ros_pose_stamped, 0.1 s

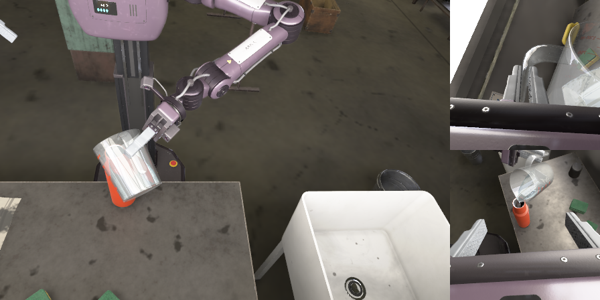R 496 -184 541, 17 72 -68, 97 -24 -1, 110. L 614 74 392, 76 -62 -17, -40 -24 -89, 10. Camera 1054 153 944, -62 18 -76, 10 98 15
right_pose: {position: {x: 0.4959, y: -0.1842, z: 0.5411}, orientation: {x: -0.723, y: -0.562, z: -0.313, w: 0.251}}
right_gripper: {position: 0.1100}
left_pose: {position: {x: 0.6140, y: 0.0736, z: 0.3924}, orientation: {x: -0.475, y: 0.600, z: -0.629, w: 0.139}}
left_gripper: {position: 0.0096}

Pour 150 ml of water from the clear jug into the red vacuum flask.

right_pose: {position: {x: 0.4955, y: -0.1840, z: 0.5412}, orientation: {x: -0.723, y: -0.562, z: -0.313, w: 0.251}}
left_pose: {position: {x: 0.6134, y: 0.0736, z: 0.3936}, orientation: {x: -0.471, y: 0.602, z: -0.629, w: 0.143}}
left_gripper: {position: 0.0000}
